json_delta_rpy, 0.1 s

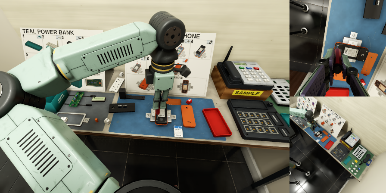R 578 -22 949, 0 0 -100, 98 18 0, 12. Base. Head 4 45. Camera 237 5 1319, 70 5 -71, 6 -100 0

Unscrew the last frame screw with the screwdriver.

{"arm": {"position": {"x": 0.6, "y": -0.6, "z": 0.0}, "rotation": {"roll": 0.0, "pitch": 0.0, "yaw": -12.3}, "grip": 0.00}}
